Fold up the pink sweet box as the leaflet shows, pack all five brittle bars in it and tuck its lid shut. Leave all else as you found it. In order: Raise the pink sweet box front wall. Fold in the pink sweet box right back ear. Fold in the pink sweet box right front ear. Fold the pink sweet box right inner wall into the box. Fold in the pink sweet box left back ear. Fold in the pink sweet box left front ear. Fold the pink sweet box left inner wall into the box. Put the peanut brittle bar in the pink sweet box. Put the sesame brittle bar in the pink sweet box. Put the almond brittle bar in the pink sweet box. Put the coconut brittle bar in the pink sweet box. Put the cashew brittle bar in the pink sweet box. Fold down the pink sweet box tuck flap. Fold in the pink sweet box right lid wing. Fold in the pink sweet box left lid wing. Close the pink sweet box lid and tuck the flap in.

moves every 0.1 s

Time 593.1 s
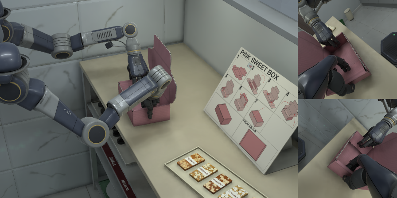C532 R503735593508600494466508594003t515537623i522556625m504555622r489543556l478542551e456705526 L487731642494599515467484593040t515483624i524429625m506427625r490460566l479461559e410692659

L498505503505500502500
L498505502505500501500t500494500i500504500m500504500l500500498
Rt503539477i497477488 L498506502505500501500t500496500r500500499
L498506502505500502500t500496500i500504500
L498505502505500502500t500496500i500504500m500503500
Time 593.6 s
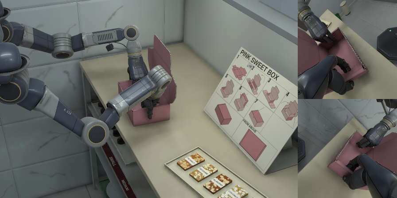C532 R503735593508600494466508594003t515537623i522556625m504555622r489543556l478542551e456705526 L486734644491597524468475591030t516476624i524433625m506430625r490460564l479461557e411691658

L498505502505500502500t500496500i500504500m500503500
L498503502t500496500m500503500
L499500502t500496499i500504499m500504499
L499499502
L498499502r500499499
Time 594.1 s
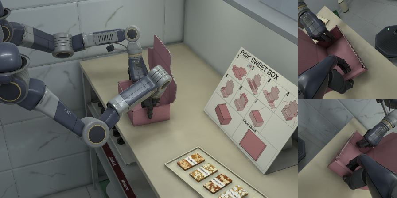C532 R503735593508600494466508594003t515537623i522556625m504555622r489543556l478542551e456705526 L486735645490596527468471590024t516473623i524435625m506433625r490460564l479461557e411691658

L498498503
Lt500497500
L499497503i499505499
hold
L498497503
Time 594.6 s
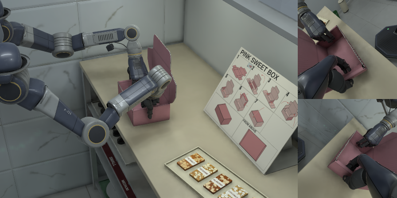C532 R502735594508600494466508594003t515538623i522556625m504555622r489543556l478542551e456705526 L486734645490596527468471590023t516472624i524435625m506433625r490459563l479461557e411691658

L498497503
L498497503t499500500
hold
L499498503
L499498503t500498499i499505499
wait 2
Lt500499500
hold
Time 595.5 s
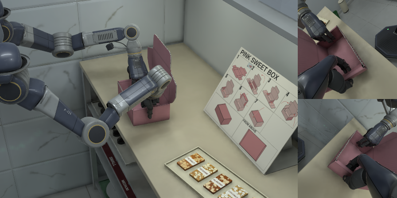C532 R502735594508600494466508594003t515538623i522556625m505556622r489543556l478542551e456705526 L485733646490596527468471590023t516471623i524433626m506432625r490459563l479461557e411690658

hold
hold
hold
hold
hold
Rt503538478m501487493
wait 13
Ri496476487
hold
Lt499500500
hold
hold
Lt500499500
hold
hold
hold
hold
hold
hold
hold
hold
L499499501
L499499500
L499499499
L499499499
Lm500502500
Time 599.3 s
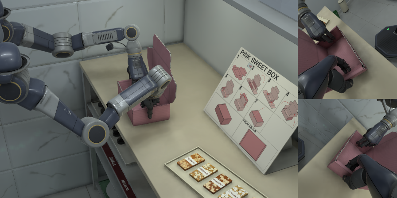C532 R503735594508600494466508594003t515537623i524556625m505555622r489543556l478542551e456705526 L485734645490596527468471590023t515472624i524434626m506433625r490459563l479461557e411691658

L498498501t501495499i499507499m500504500
L498498502t501493498m500505499
L498498503i499508498l500500499
Lt500493498m500507498r500500499
L498498504501499500500t500492498i499509498
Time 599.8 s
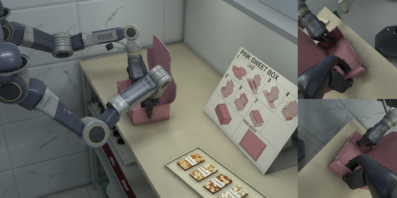C532 R503735594508600494466508594003t515538623i524556625m505555622r489543556l478542551e456705526 L485733646490596527468472590022t515470623i524435626m507433625r490459562l479461556e411691659

Lt500491498i499510498m499508498
L497499505t501490497i499510497m499509497
Lt501490497i499511496m499510496r500500499
Rt504538478i494475486 Lt501489497i498512496m499511496l500499499
Lt501488496
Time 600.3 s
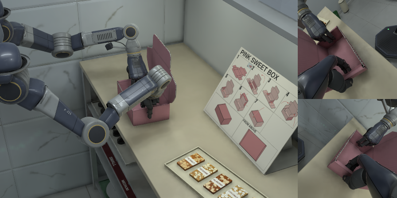C532 R502735594508600494466508594003t516538623i524556625m505556622r489543556l478542551e456705526 L485733646490596527468472590021t515469623i524435626m506433625r490459561l478460556e410691659

Lt501487496i498513497m499512496
Lt501486495i498513496r500500499
Lt502485495i498514496m500513495
hold
Lt502483494i498515495l501500499
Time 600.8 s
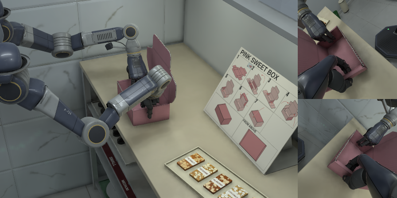C532 R502735594508600494466508594003t516538623i524556625m505555622r489543556l478542551e456705526 L485733646490596527468472590018t515468623i523436626m507435625r490459561l478460555e410691659

hold
Lt502483494i498514495m499513495r500499499
Lt502481494i498516495m499514495
Lt502481493
Lt502480493i498515495m499513495l500500499
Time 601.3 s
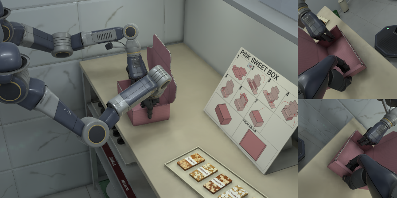C532 R502735594508600494466508594003t516537623i523555625m505555622r489543556l478542551e456705526 L484733647490596527468471590006t515463622i523442624m506442623r490458560l479460554e410691659

Lt502480492i498514495m499511495r499500499
Lt502479491i498515495m499512495
Lt502477490i498516494m499513494
Lt503475489i497517494m499514494
Lt503474488r500499499
Lt503473487i496517493m499514493l500499499
Lt503472486
Lt503471486i497518492m500515492r500500499
L499500500500500500500t503474488i498517493m500513493r500499498l500500499
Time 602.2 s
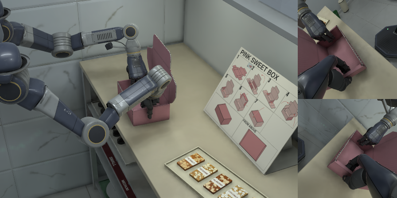C532 R502735594508600494466508594003t516537623i523555625m505555622r489543556l478542551e456705526 L485733647490596527468471590005t515463623i523443626m506443624r490458558l478459553e410691659

L499500500497500499500t503478490i498515493m500512494
L498500501491500497500t502480492i498513495m499510495l500500499
L498500502486500495500t501482493i497512495m499509496
L498500503485500494500t501484494i498511496m499508497
L498502502487500494500m499508496
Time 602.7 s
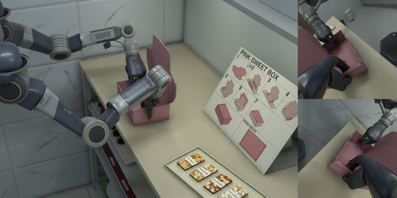C532 R502735594508600494466508594003t516537623i523555625m505555622r489543556l478542551e456705526 L484734647496600509466490594005t515462622i524443626m506442625r490457556l478459551e407694660

L499505500t500486495r500500499
L499509499i497510496
L499513499500500501500t500487496m500507496
L499516500i498509496
L499520500t502485494
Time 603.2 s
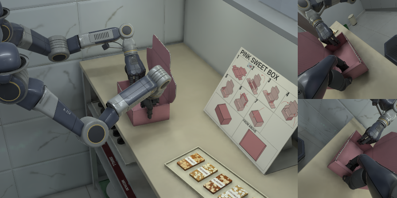C532 R502735594508599494466508594003t515537623i523555625m505555622r489543556l478542551e456705526 L485735647500600503467497594005t515464623i523445625m506444623r490456554l478459551e406695659

L498521501
hold
L497520502
hold
L497519502
R499503499
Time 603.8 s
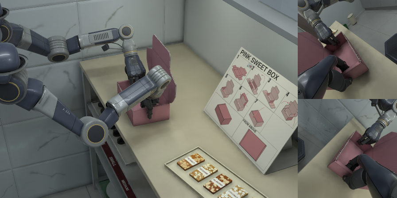C532 R502735594508600494466508594003t515537623i523555625m505555622r489543556l478542551e456705526 L485735646502600504467497594005t516465623i523446624m506445623r490457554l478459551e406696659

R498503499 L495519503 B501499499
R495503500499499500500 L492519504 B503498499
R493503501 L489519504 B505497498
R491503502 L487519505499498504500e489507504 B507496497
R489503504 L485519506e487508504 B508495496
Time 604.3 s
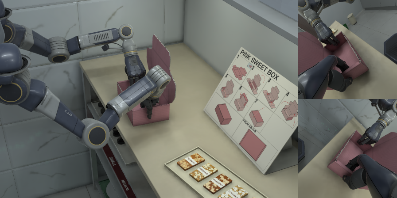C532 R502735594508599494467508594003t515537623i523556625m505555622r489543556l478542551e457706525 L485735646501600504467496594005t516465623i523446624m506445623r490457554l478459551e406697660

R488503505499498500500 L483519507498498503500 B509494496
R486503505e497504498 L481519508 B510494496
R485503505 L479519508499498504500 B512493495
R484503506499499501500i495474485 L478519509499497504500 B513492495
R483503507499498501500 L477519509 B513492495
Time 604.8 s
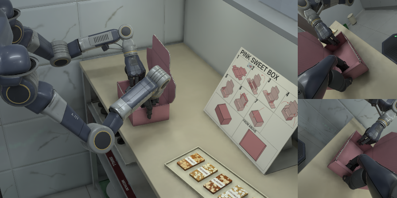C532 R502735594508600494466508594003t515537623i523556625m505555622r489543556l478542551e461709523 L485735646502600504467496594005t516465623i523446624m506445623r490457554l478459551e407702660

R483503507499498500500 L477519510 B513492494
R483503508 L476519510498497504500 B513492494
R483503507499499500500 L477519510 B513492494
R483503507499498500500 L477519509 B513492495
R484503507 L477519509499498503500 B513492495
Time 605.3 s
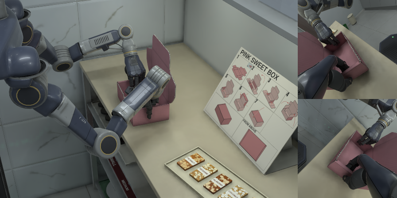C532 R502735594509599494466508594003t515537623i522556625m505555622r489543556l478542551e465712520 L485735646502600504467496594005t516465623i523446624m506445623r490457554l478459551e408707659

R485503507 L478519509499497504500 B512492495
R486503506499499500500 L480519508498497504500 B511493495
R488503505499498500500 L482519507 B509494496
R489503504 L484519507 B508495496
R491503503 L486519506 B507496497
